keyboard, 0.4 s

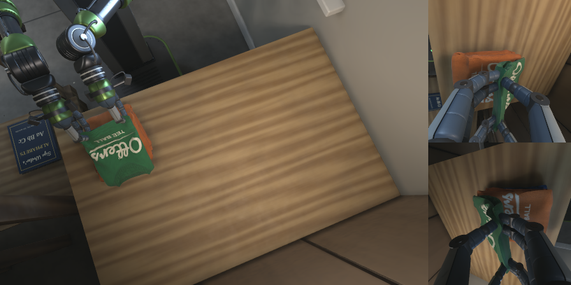R -391 800 184, 19 93 -32, -34 37 86, 0, tips 0 -11 144, 12 6 146, -12 7 147. L -285 800 238, 14 93 -35, 41 -38 -83, 1, tips 0 11 145, 12 -7 146, -12 -7 146. Base. Camera 973, 0 98 19, 100 0 0

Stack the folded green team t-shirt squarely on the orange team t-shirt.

R> a9 f23 w20 k2 l1 x1 L> a9 f23 w20 k2 l1 x1
